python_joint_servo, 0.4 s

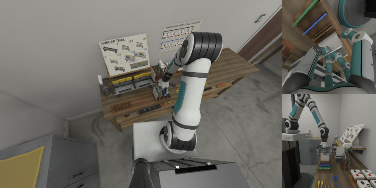R joints 11 33 116 12 34 -124, 512 -55 122, -3 12 -99, -24 96 12, 3, tips 0 -8 146, 58 -19 146, 7 8 146, -7 8 146, -59 -19 146. Torso joints 788. Base. Head -5 58. Camera 11 180 892, 52 -5 -85, -9 -100 0
arm.servo_j([0.184, 0.583, 2.027, 0.202, 0.593, -2.171])
arm.gripper.move(0.003)
arm.move_thumb(0.000, -0.008, 0.146)
arm.move_index(0.058, -0.019, 0.146)
arm.move_middle(0.007, 0.008, 0.146)
arm.move_ring(-0.007, 0.008, 0.146)
arm.move_little(-0.059, -0.019, 0.146)
torso.move(0.788)
base.move(0.000, 0.000, 0.000)
head.move(-0.088, 1.016)

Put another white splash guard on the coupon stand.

arm.servo_j([0.183, 0.569, 2.029, 0.199, 0.603, -2.166])
arm.gripper.move(0.000)
arm.move_thumb(0.000, 0.000, 0.142)
arm.move_index(0.058, -0.019, 0.147)
arm.move_middle(0.003, 0.004, 0.144)
arm.move_ring(-0.003, 0.004, 0.144)
arm.move_little(-0.058, -0.019, 0.147)
